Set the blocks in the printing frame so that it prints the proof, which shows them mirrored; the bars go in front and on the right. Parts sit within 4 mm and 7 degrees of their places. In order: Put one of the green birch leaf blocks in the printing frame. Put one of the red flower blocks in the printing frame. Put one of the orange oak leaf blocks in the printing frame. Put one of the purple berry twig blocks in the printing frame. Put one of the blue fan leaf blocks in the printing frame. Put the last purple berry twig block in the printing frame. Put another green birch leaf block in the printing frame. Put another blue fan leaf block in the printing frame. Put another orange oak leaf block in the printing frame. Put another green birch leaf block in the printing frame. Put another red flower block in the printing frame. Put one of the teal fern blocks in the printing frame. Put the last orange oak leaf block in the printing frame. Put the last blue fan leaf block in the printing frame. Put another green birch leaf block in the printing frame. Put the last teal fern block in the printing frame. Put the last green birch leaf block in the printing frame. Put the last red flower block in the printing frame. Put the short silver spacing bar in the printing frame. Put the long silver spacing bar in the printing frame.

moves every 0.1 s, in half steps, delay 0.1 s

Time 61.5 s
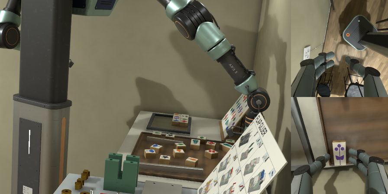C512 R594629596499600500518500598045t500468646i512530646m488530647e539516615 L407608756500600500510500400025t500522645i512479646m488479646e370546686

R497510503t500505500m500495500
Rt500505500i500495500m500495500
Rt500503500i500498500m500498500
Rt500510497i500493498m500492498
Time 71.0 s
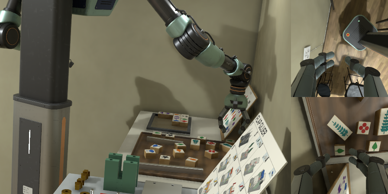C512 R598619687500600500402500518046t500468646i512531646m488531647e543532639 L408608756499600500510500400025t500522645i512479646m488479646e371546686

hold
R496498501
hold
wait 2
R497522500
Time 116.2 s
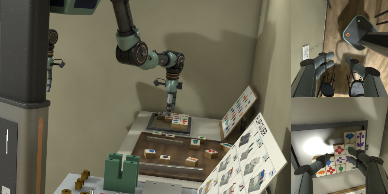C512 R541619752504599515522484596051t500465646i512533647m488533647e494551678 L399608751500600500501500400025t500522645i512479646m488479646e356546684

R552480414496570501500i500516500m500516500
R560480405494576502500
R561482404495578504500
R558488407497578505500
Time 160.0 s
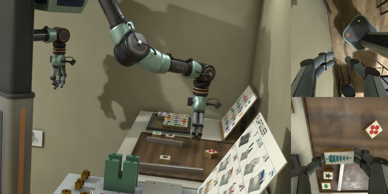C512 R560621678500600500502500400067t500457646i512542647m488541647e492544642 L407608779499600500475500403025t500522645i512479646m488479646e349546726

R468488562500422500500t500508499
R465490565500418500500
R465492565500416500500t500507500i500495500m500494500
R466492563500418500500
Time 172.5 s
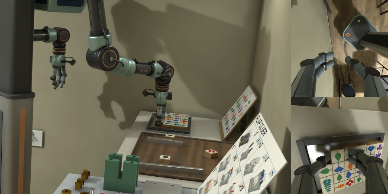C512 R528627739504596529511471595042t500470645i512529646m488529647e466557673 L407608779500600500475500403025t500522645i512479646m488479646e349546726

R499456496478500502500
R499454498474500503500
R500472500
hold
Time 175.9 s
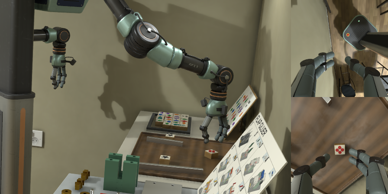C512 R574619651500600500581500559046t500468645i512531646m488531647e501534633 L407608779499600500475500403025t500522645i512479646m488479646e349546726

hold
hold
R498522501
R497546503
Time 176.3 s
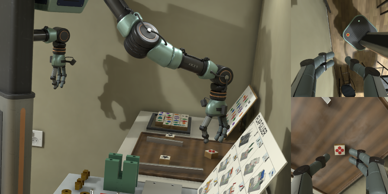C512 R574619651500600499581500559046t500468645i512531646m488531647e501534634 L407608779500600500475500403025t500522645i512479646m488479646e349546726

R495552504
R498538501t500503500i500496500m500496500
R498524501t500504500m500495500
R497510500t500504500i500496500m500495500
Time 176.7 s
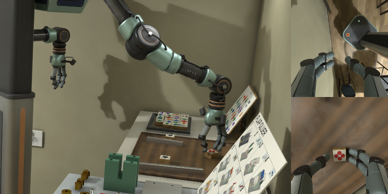C512 R574629651500600500581501559043t500469645i512530646m488529647e503536641 L407608779499600500475500403025t500522645i512479646m488479646e349546726

Rt500504500i500496500m500495500
Rt500504500i500496500m500496500
Rt500504500i500496500
R498494501t500506499i500496500m500495499
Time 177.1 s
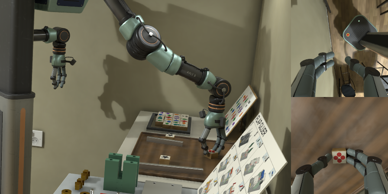C512 R574630651500600500581500559034t500474645i512525646m488524647e503536641 L407608779499600500475500403025t500522645i512479646m488479646e349546726

R498482501t500514495i500490497m500489496
R497468500t500519493i500486496m500484495
R497456500t500515495i500489497m500487496
R497452500i500488496m500487496
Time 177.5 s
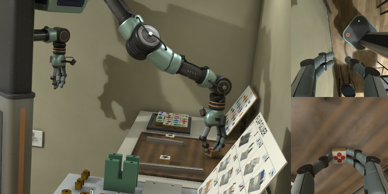C512 R574626651500600499581500559030t500476645i512524646m488523646e501536637 L407608779499600500475500403025t500522645i512479646m488479646e349546726

R497464500t500514496i500489497m500488497
Rt500513496i500490497
Rm500489497
R498498501t500512496i500491498
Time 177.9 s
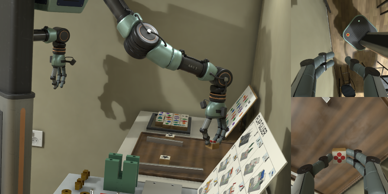C512 R573621651500600499581500559030t500476645i512523646m488523646e501534634 L407608779500600500475500403025t500522645i512479646m488479646e349546726

R497496505t500511497i500492498m500490497
R484494521502494499500
R467490545502486499500
R448488576503474497500t500511497m500491498
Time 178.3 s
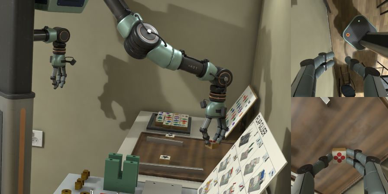C512 R573621653500600500580500560031t500475645i512523646m488523646e500535634 L408608779499600500475500403025t500522645i512479646m488479646e349546726

R434486600503468497500i500493498
R427488610503466497500
R425490614503464497500t500510497
R427492610503464497500
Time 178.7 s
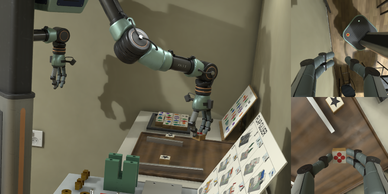C512 R559618674502600502564497577031t500475645i512524646m488523647e490542635 L407608779499600500475500403025t500522645i512479646m488479646e349546726

R429496609503464497500t500509498m500492498
R429498609504466499500i500494499
R428500612504466499500
R429502609504466499500
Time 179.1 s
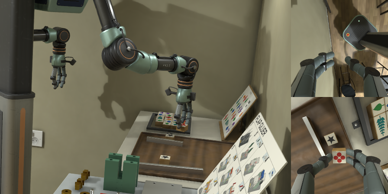C512 R545618696502600505542494590031t500475645i512524646m488523647e479551647 L407608779499600500475500403025t500522645i512479646m488479646e349546726

R427506610504464499500t500508497m500493498
R430508608506464498500i500495498
R434510600504468499500t500507498i500495499
R451508573503476500500
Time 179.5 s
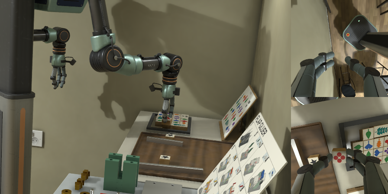C512 R531620719502600509519491598031t500475645i512524646m488523647e467557665 L407608779500600500475500403025t500522645i512479646m488479646e349546726

R468506546503484500500t500509498i500494499m500492498
R487502518i500494498
R495500504
Rm500493498
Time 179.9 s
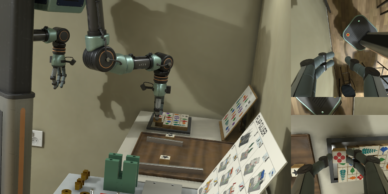C512 R525621727501599510509490599031t500475645i512524646m488523647e464557670 L407608780500600500475500403025t500522645i512479646m488479646e349546726

Rt500508498i500495499
hold
hold
hold
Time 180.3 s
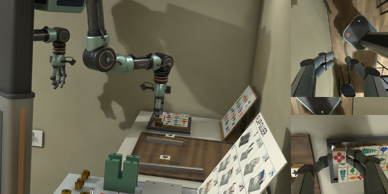C512 R525621727501599510509489599031t500475645i512524646m488523647e464557670 L407608779500600500475500403025t500522645i512479646m488479646e349546726

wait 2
R500514497t500507498i500495499m500494499
R500528497
R502530496
R502520496i500496499m500494498
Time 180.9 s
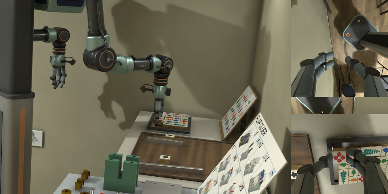C512 R525625727501599510509490599031t500475645i512524646m488523647e464557670 L407608779500600500475500403025t500522645i512479646m488479646e349546726

R501514494
R497510497
R497506497t500506498
R497504500500498500500t500505499i500497499m500496499
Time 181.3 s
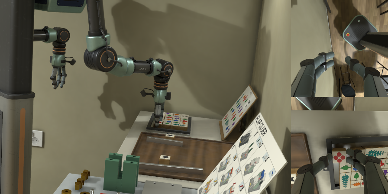C512 R526628726501599510509489599031t500475645i512524646m488523647e465557670 L407608779500600500475500403025t500522645i512479646m488479646e349546726

R499502498t500502500i500499500m500499500
R499500498500500500500t500499500i500501500m500501500
R499498496502504499500t500498500i500502500m500502500
R499496496504506499500t500497500i500503500m500503500
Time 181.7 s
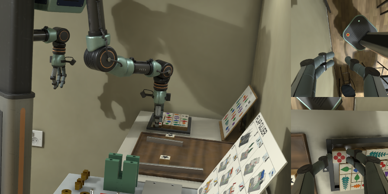C512 R525628726501599510509490599034t500474646i512525647m488524647e465557670 L407608779500600500475500403025t500522645i512479646m488479646e349546726

R496494495513506500500t500497500i500503500m500503500
R496492495522502498500
R493492495523500497500m500502500
R495494497523500497500
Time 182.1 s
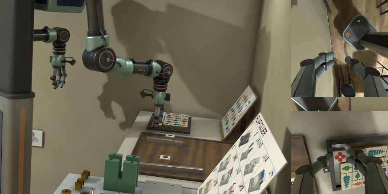C512 R525628726502598518512482598039t500471646i512528647m488527647e464557665 L407608780500600500475500403025t500522645i512479646m488479646e349546726

R501496507514500499500
R507498518507500499500
R510498525
R509498524
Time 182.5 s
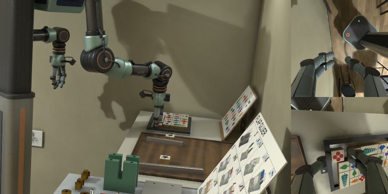C512 R526627728503596529512471595041t500470646i512528647m488528647e464557662 L407608779500600500475500403025t500522645i512479646m488479646e349546726

R507498515
R502498506
R500492497
R499482493499500498500
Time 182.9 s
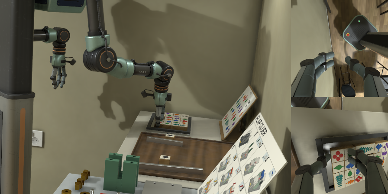C512 R527627731503596529511471595041t500470646i512528647m488528647e465557664 L407608780500600500475500403025t500522645i512479646m488479646e349546726

R498450491490500500500
R499424496483500501500
R499438498486500501500
R497474500
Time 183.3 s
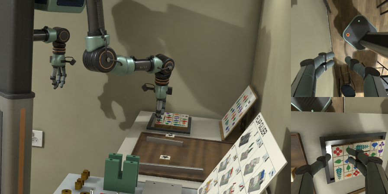C512 R527616729503598522512478597041t500470646i512528647m488528647e465557666 L407608779500600500475500403025t500522645i512479646m488479646e349546726

hold
hold
Ri500501500
Rt500494502i500507502m500507502
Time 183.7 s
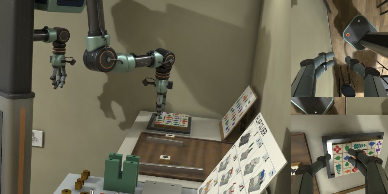C512 R527615729503598520512479597041t500470646i512528647m488528647e465557666 L407608779500600500475500403025t500522645i512479646m488479646e349546726

Rt500483504i500521504m500520503
Rt500465502i500531502m500536501
Rt500462498i500537498m500536498
Rt500474496m500523497
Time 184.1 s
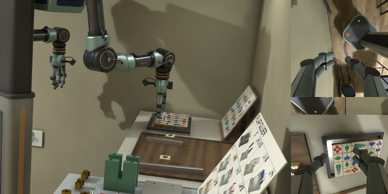C512 R527615729503598521512479597078t500452650i512547651m488548650e465557666 L407608779500600500475500403025t500522645i512479646m488479646e349546726

Rt500487497i500515497m500513497
Rt500494498
Rt500497499i500502499
R499498498500502500500t500504499i500497499m500496499
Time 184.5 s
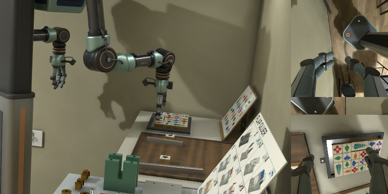C512 R527615729503598521512479597126t500425646i512573647m488573647e465557666 L407608779500600500475500403025t500522645i512479646m488479646e349546726

R500496490500516500500t500512500i500488500m500488500
R501494482498532501500t500512500m500489500
R500494472496552501500t500510500i500489500m500489500
R501492463496568501500t500507500i500490500m500489500
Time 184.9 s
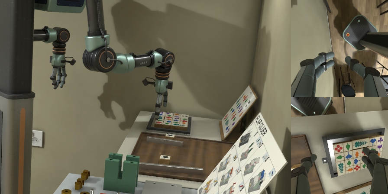C512 R527615728504598520522480595111t500435646i512563647m488563647e464557665 L407608780500600500475500403025t500522645i512479646m488479646e349546726

R500492459496576501500t500506500i500490500m500489500
R502492458497580503500t500505500i500490500m500489500
R503494459497578503500t500506499i500490499m500489497
R503496456495580504500t500507500i500490496m500489493
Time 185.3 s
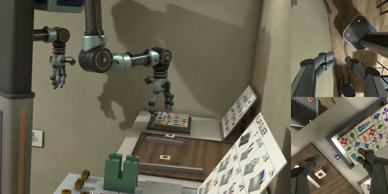C512 R528614720511599513566483573090t500444646i512552647m488550647e461557661 L407608779500600500475500403025t500522645i512479646m488479646e349546726

R502496458497580505500t500508500i500489491m500488487
R502498458498580504500t500509498i500487485m500488487
R503500459498576504500t500509495i500489488m500489491
R504500458499578506500t500509491i500490493m500490496
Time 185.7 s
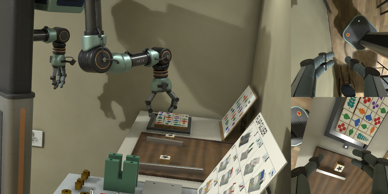C512 R529613710513599502597487520061t500455645i512534635m488532633e462557655 L407608779500600500475500403025t500522645i512479646m488479646e349546726

R503502459501578504500t500510488i500490497m500491498
R503504459501578504500t500511488i500494499m500494499
R503504459501576504500t500509493i500494500m500496500
R504504458501576504500t500507497
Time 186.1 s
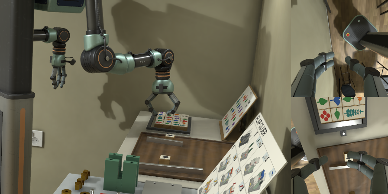C512 R530614701509600497594491466038t500468631i512524631m488523630e466555649 L407608779500600500475500403025t500522645i512479646m488479646e349546726

R503506456504578505500t500505499
R503508456505578503500t500505500
R503510456504578502500t500504500i500499500
R503510459504578502500t500505499i500498499m500498499
